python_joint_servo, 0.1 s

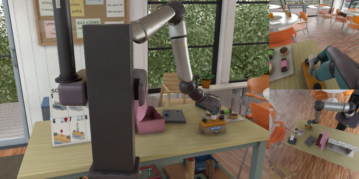R joints 42 70 -10 103 23 -40 55, 372 -449 116, 52 -22 -83, -34 -94 3, 1, tips 14 36 124, 17 58 126, 7 45 63, -10 43 56, -22 42 51. Torso joints 906. Base. Camera -823 -139 589, 96 8 -28, 8 -100 -2
arm.servo_j([0.739, 1.230, -0.181, 1.797, 0.405, -0.693, 0.959])
arm.gripper.move(0.001)
arm.move_thumb(0.014, 0.036, 0.124)
arm.move_index(0.017, 0.058, 0.126)
arm.move_middle(0.007, 0.045, 0.063)
arm.move_ring(-0.010, 0.043, 0.056)
arm.move_little(-0.022, 0.042, 0.051)
torso.move(0.906)
base.move(0.000, 0.000, 0.000)

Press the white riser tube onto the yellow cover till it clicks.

arm.servo_j([0.740, 1.250, -0.178, 1.783, 0.408, -0.697, 0.960])
arm.gripper.move(0.000)
arm.move_thumb(0.017, 0.050, 0.120)
arm.move_index(0.019, 0.043, 0.120)
arm.move_ring(-0.010, 0.044, 0.055)
arm.move_little(-0.022, 0.042, 0.050)
